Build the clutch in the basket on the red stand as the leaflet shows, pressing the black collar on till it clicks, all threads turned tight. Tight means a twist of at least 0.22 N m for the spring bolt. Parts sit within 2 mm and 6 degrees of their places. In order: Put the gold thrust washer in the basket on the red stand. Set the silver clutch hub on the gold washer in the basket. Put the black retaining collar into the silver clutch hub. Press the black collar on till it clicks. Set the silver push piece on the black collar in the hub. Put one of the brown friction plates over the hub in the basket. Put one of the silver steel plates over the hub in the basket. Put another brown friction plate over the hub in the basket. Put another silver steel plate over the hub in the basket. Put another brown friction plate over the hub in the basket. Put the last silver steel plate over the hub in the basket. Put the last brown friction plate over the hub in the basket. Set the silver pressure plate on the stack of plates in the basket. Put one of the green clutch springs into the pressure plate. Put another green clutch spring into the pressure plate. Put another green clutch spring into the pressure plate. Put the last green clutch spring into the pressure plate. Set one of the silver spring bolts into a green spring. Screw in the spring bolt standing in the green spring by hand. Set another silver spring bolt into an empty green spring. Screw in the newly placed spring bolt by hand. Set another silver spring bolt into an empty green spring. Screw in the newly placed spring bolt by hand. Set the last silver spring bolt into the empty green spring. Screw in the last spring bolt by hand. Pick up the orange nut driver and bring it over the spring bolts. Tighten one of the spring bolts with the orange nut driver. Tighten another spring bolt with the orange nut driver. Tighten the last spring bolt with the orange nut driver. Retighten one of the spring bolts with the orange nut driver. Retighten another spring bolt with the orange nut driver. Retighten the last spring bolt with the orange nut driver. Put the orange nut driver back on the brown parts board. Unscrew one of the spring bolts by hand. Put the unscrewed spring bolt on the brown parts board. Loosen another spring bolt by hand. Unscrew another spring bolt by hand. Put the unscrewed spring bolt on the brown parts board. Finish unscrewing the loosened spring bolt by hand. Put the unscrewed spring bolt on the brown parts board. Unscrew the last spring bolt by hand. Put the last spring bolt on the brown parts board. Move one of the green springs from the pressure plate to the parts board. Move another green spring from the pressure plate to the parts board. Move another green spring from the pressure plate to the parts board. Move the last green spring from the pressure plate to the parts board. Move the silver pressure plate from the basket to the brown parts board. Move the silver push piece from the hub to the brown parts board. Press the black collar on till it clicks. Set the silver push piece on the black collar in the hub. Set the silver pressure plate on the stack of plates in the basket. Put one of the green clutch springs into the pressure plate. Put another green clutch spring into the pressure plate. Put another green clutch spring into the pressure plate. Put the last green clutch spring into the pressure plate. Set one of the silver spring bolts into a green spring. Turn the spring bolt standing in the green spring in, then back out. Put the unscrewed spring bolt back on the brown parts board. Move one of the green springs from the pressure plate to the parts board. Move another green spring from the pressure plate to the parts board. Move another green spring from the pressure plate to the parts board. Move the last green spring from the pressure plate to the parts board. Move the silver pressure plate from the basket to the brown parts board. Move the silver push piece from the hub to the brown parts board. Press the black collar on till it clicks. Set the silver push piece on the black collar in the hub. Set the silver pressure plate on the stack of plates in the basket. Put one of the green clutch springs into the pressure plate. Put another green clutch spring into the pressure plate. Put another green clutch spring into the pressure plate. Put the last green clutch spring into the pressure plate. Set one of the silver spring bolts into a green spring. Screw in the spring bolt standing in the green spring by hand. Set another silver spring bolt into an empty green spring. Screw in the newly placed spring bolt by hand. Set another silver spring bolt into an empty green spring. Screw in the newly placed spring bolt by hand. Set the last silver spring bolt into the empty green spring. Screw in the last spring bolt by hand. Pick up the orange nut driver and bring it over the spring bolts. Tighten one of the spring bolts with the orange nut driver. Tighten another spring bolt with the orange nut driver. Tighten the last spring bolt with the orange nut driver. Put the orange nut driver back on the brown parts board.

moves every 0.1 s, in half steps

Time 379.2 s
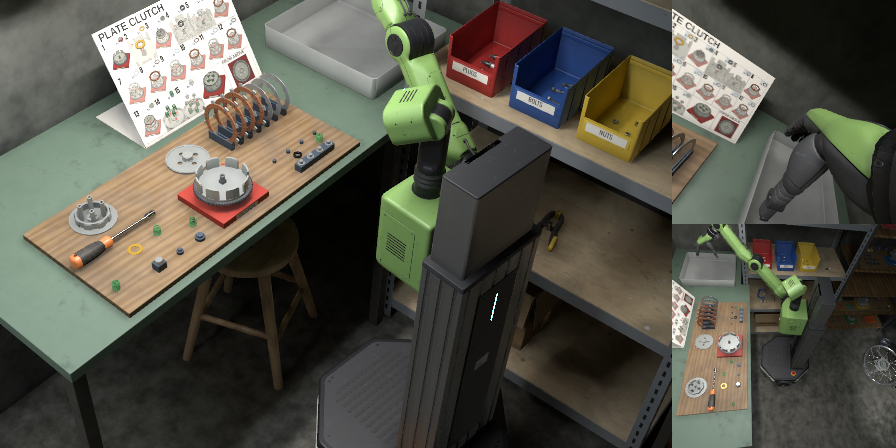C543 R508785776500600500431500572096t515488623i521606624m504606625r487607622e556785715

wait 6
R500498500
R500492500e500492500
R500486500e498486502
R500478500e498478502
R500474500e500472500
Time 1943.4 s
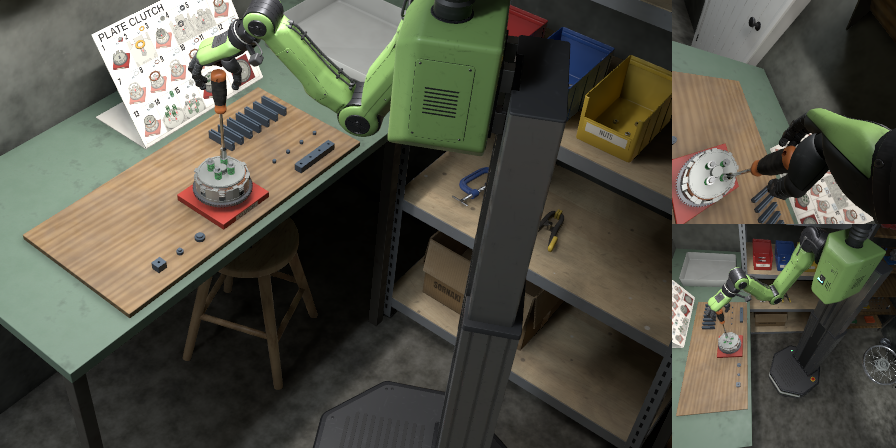C543 R451781663503597525401500513051t515514624i524580626m507580625r490540566e527782645

Rt500505500i500495500m500495500
Rt500504500i500495500m500496500
Rt500504500i500495500m500496500
Ri500495500m500496500
Rt499504500i500495500m500496500
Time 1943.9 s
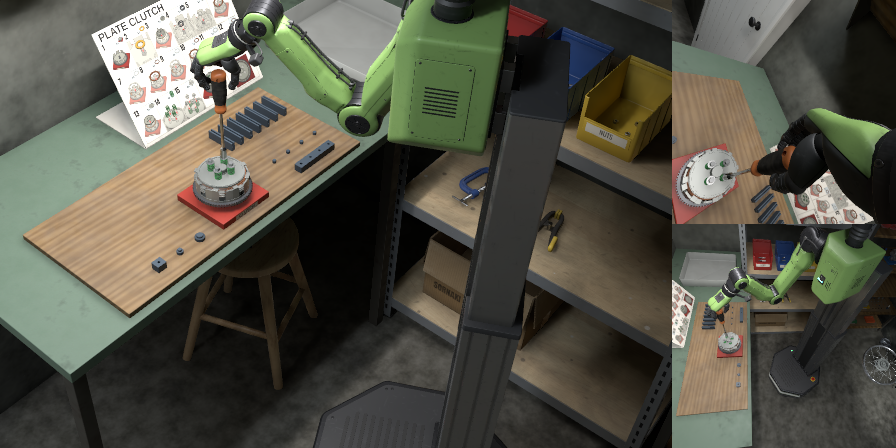C543 R451781663503597525401500513036t516521624i524571626m507572625r490540566e527782645

Rt499504500i500495500m500496500
Rt500504500i500494500m500496500
Rt500504500i500494500m500496500
Rt500499500i500499500m500496501
Rm500496500
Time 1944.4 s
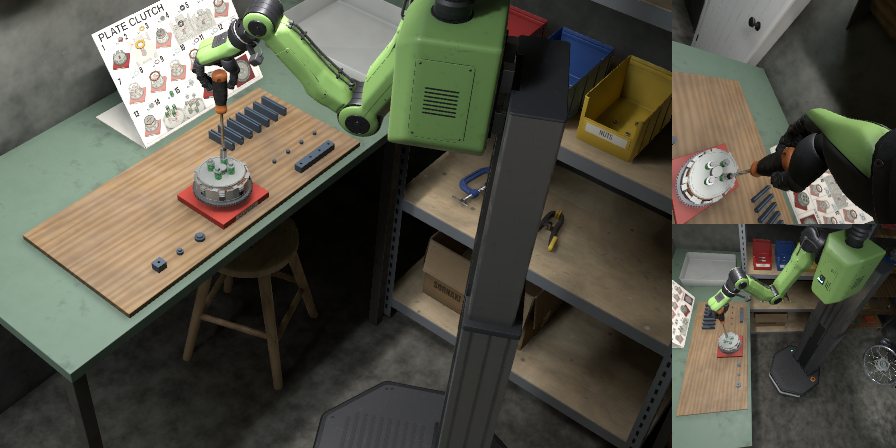C543 R451781663503597525401500513029t515523625i524566626m507567625r490540566e527782645

Rm500495500
Rt501508499i499495499m500498499
Rt502519496i499490497m499495497r500501498
Rt502521495i499490497m499494497r500500497
Rt502522494i499488497m499491497r500500497
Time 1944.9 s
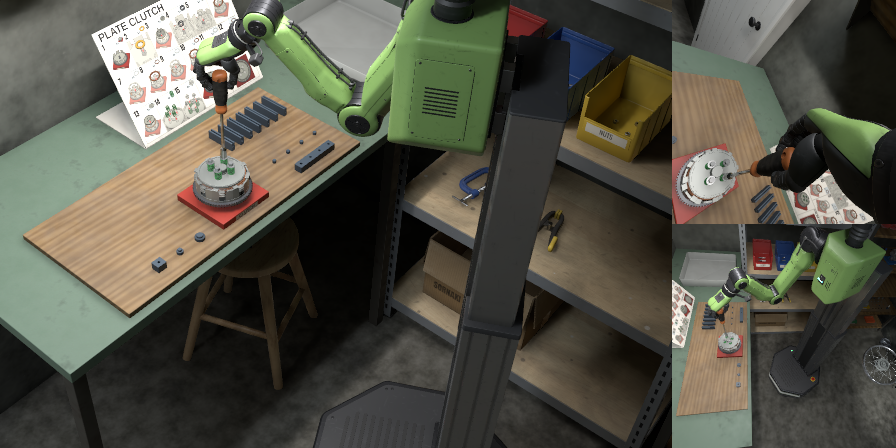C543 R451781663503597525401500513025t515524624i524565626m506565625r490540564e527782645

Rt502523493i498487496m500491496r500500497
Rr500500497
Rt502522494r500500497
Rm500491497r500501497
hold
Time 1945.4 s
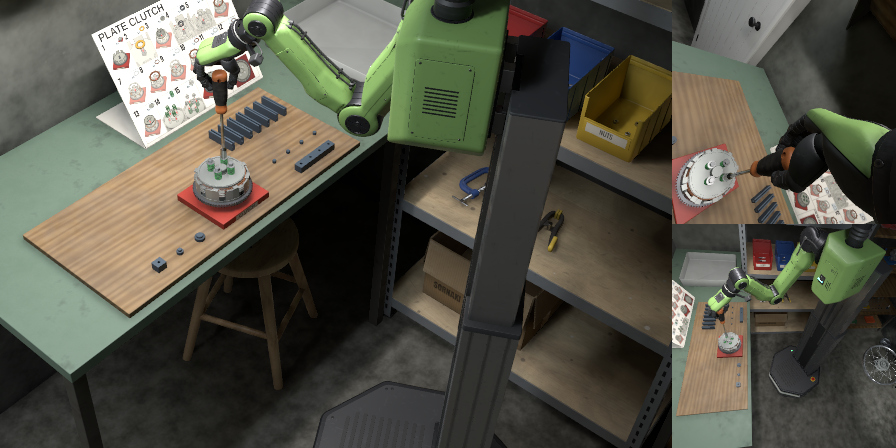C543 R451781663503597525401500513025t515524624i524565626m506564625r490541559e527782645

Rr500501497
R500500500502498500500
R500500500504494500500
R500500498506492500500r500501499
R500500498508490500500
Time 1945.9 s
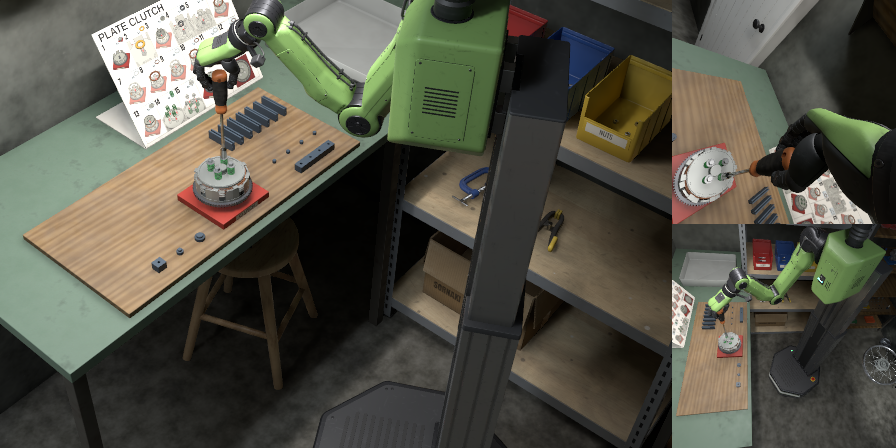C543 R451781663502596528400500509025t515524624i524565626m507564625r490542556e527783644

R500500498508488500500
R500500498508488500500
R502500498508488500500
R502500498510488499500
R500500500510488499500
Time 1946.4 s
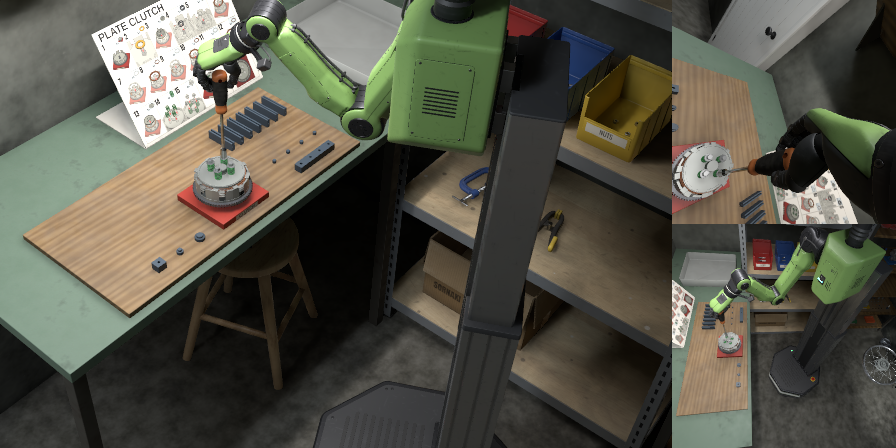C543 R451781663499594535400500498025t515524624i524565626m507564625r490543556e528783643

R500500500508490500500
R500500500506492500500t502525492i498486495m499490495r500501500
Rt502528491i497484495m499488495
Rt502531489i497483494m499487494
hold
Rt502528491i498484495m500489495
Rt501521494i498487496m500491496
Rt501525492i498485495m500490495
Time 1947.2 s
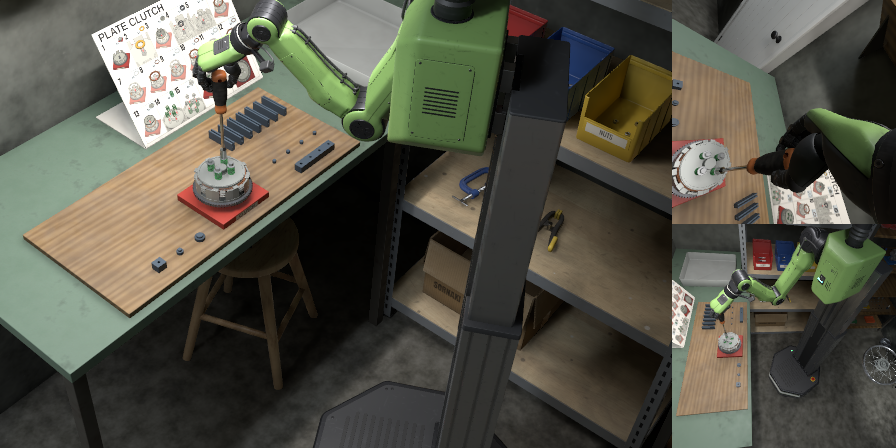C543 R451781663498592538400500494025t515524624i524565625m506564625r490543556e529784642

Rt502528491i497484495m499488495
Rt502531489i497482494m499487494
hold
Rt502527491i498484495m500488495
R502500502t501521494i498487496m500491496
hold
Rt501525492i498485495m500490495
Rt501523493i499486496m500490496
Rt501522494m500491496
Rt501526492i498484495m500489495
Rt502529490i497483494m500487494
R500500500502498500500t502531489i497482494
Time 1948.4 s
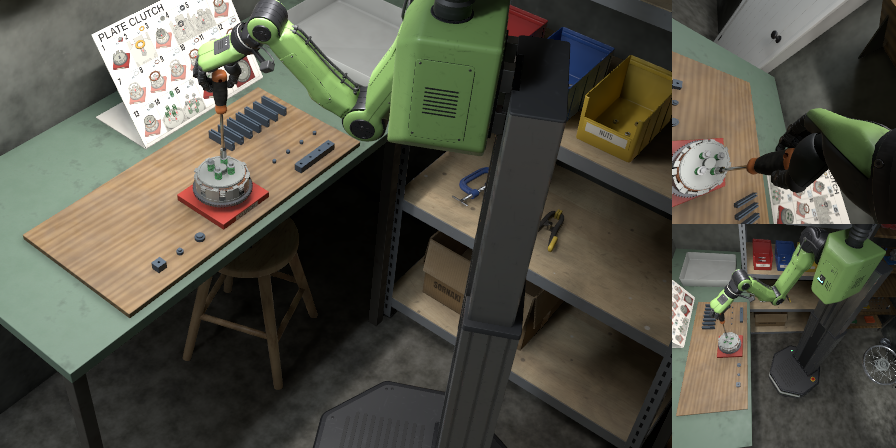C543 R451781663498592538400500494025t515525624i525565626m507564625r490543556e529784643

R500498500504496500500m499487494
R500498500504496500500
R500498500504496500500
R502498500504496500500
R502496500504496500500
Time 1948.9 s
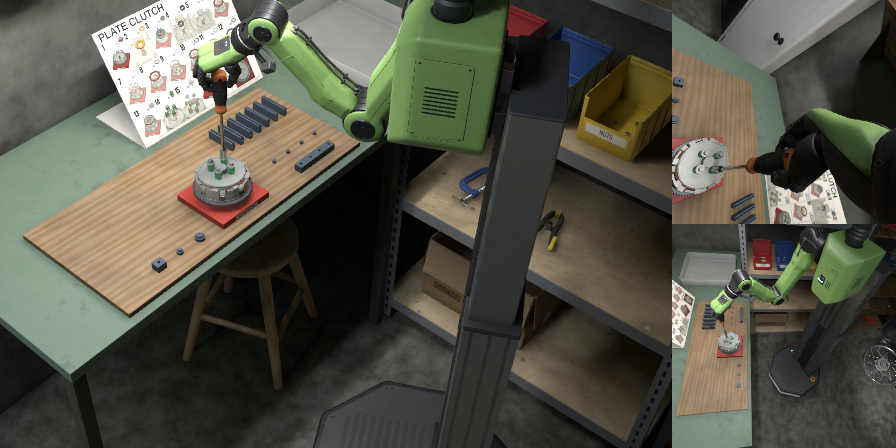C543 R451781663496591540400500491025t515525624i525565626m506564625r490543556e530784642

R500496500504496500500
R500496500504494500500
R500498500506494502500
R500498500506492502500
R500496500506492502500
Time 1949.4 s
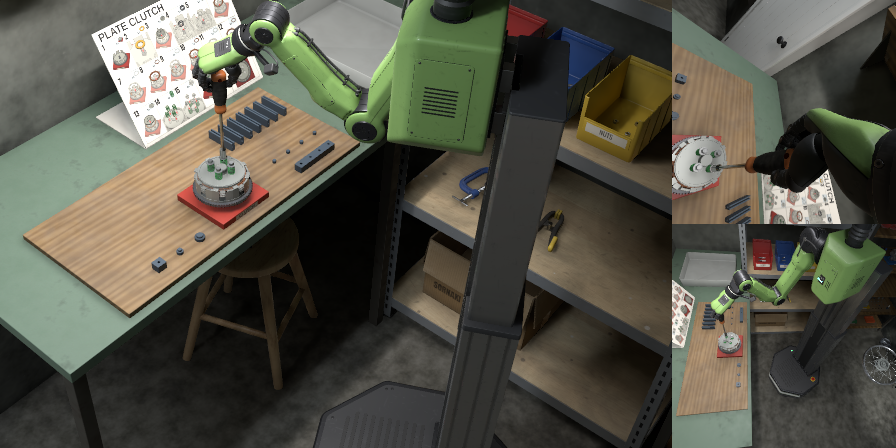C543 R451781663494590543401500486025t516525624i525565626m506564625r490543556e531784642

R500498498508492500500
R500498500508492502500
R500498500508492502500
R502498500508492502500
R502498498506492500500
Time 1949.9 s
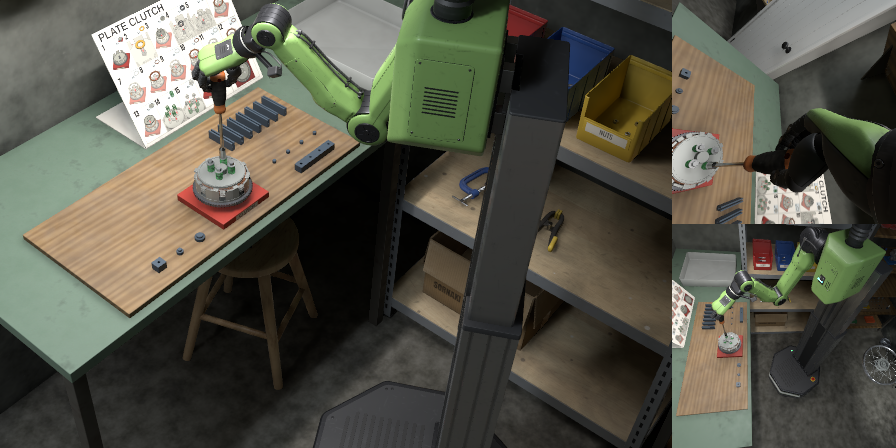C543 R450781663490587548402500479025t516525624i525565626m506564625r490543556e532785641

R500498500506494502500t499530489
R500498500
R500498500502498500500
hold
hold
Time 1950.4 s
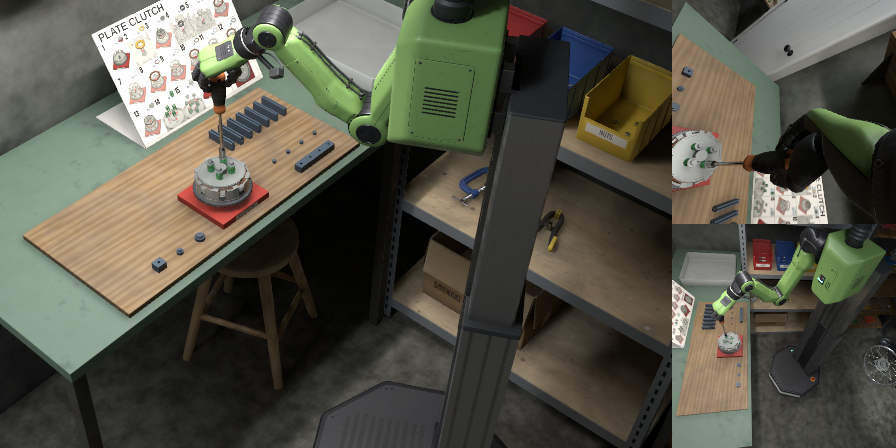C543 R450781663488586550403500477025t517525624i525565626m506564625r490543556e532785640

hold
R502498502
hold
R502496502
hold
Rt498530490
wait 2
R502496502502498500500
R502496500504498500500
R502494500504496502500t497530489
R502494500504496502500
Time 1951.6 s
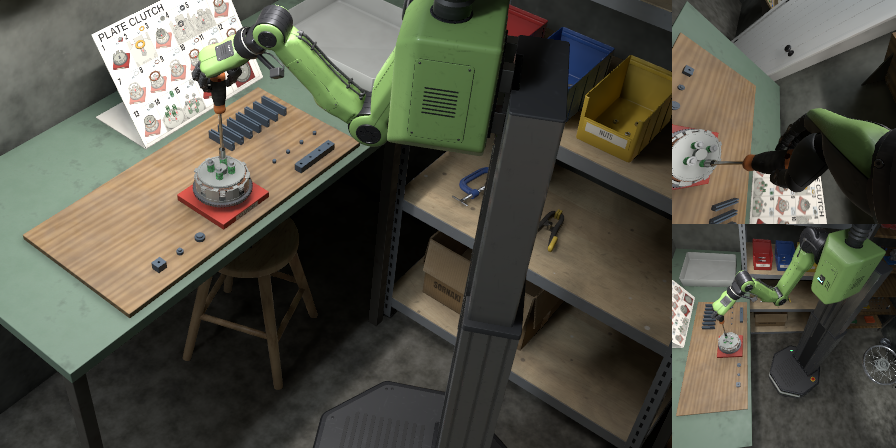C543 R450781663488586550403500476025t517525624i525565626m506564625r490543556e533786641

R502492500504496502500
R502492500504496500500
hold
hold
hold
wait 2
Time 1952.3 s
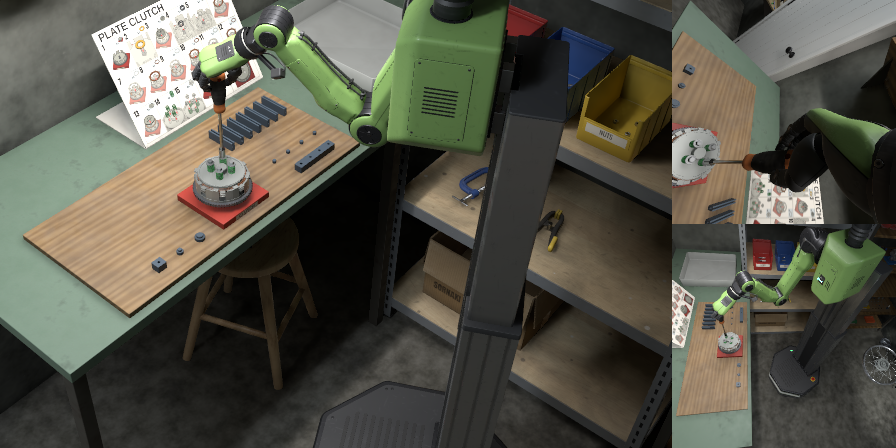C543 R450780663487585552403500474025t517525624i525565626m506564625r490543556e533786640

R502494500504498502500t496530489i496481493
R502494500506494502500
R502494500506494502500
R502494498506494502500
R502496498508492502500
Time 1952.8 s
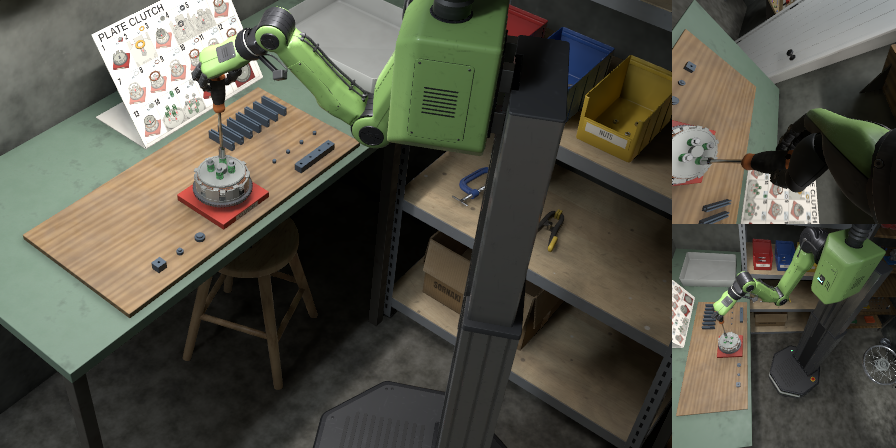C543 R450780663484583554404500471025t516525624i524565626m506564626r490543556e534786640

R502496498508492502500
R502496500508492504500t495530489
R502496500508494504500
R502496500508494502500
R502496500506494502500
